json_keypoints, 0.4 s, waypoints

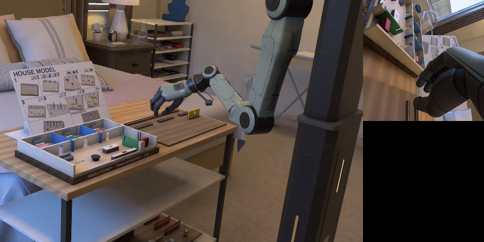R 605 -72 120, 56 -5 -83, 40 89 22, 20, tips 19 36 149, 30 76 150, 8 75 150, -13 49 79. Base. Camera -541 1330 658, 57 -77 -30, -78 -61 10
{"arm": {"points": [537.6, -66.1, 219.4, 597.1, -89.7, 115.9, 613.1, -54.0, 124.8], "thumb": [19.3, 36.3, 148.8], "index": [30.3, 75.6, 150.1], "middle": [7.9, 75.3, 149.9], "ring": [-13.3, 48.6, 79.4]}, "base": [0.0, 0.0, 0.000]}

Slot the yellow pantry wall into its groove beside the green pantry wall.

{"arm": {"points": [582.8, -189.9, 219.0, 619.9, -226.3, 109.0, 649.1, -200.6, 117.6], "thumb": [19.4, 37.0, 148.8], "index": [30.2, 75.7, 150.0], "middle": [7.8, 74.5, 149.8], "ring": [-13.3, 48.8, 79.2]}, "base": [0.2, 0.0, 0.000]}
